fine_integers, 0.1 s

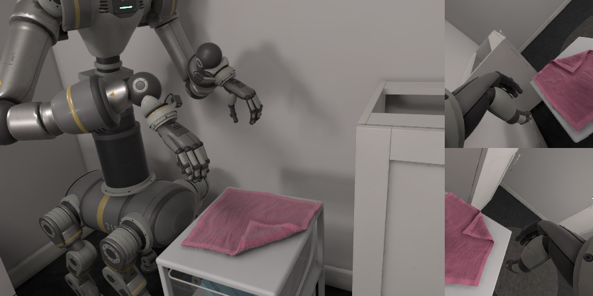R 551 -248 825, -1 0 -100, 99 -15 -1, 42, tips 13 12 105, 18 66 106, 3 67 105, -10 67 102, -23 71 92. L 515 47 842, 1 1 -100, -100 -1 -1, 40, tips 13 -13 105, 18 -65 106, 3 -65 105, -10 -66 102, -23 -70 92. Camera 1005 -783 1152, -53 76 -37, 84 53 -12
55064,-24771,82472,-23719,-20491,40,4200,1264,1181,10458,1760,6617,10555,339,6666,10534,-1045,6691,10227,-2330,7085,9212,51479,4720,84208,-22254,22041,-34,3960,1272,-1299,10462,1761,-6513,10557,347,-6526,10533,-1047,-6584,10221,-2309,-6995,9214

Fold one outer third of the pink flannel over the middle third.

57400,-21004,80372,-24741,-19380,67,3680,1264,1481,10458,1760,6317,10554,338,6385,10533,-1047,6400,10226,-2330,6685,9212,50345,3448,81908,-22310,21904,-205,2433,1372,-3099,10162,1761,-5713,10457,347,-6126,10433,-1047,-6084,10220,-2309,-6195,9214
